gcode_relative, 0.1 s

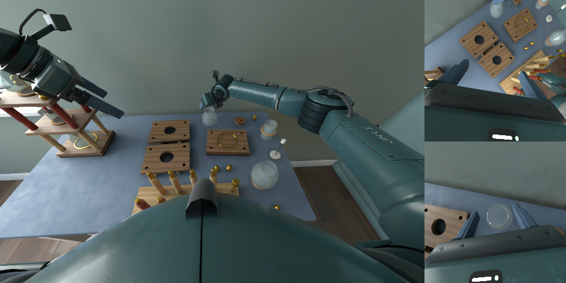R 697 -18 113, 58 27 -77, 42 -91 0, 74. L 429 246 320, 32 -38 -87, -76 -65 0, 110. Base. Head -3 50. Camera 106 -4 532, 64 -3 -77, -5 -100 0

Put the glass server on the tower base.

T1 G91 G1 X0.3 Y0.8 Z-2.4 A0.0 B0.2 C0.1 S74.0
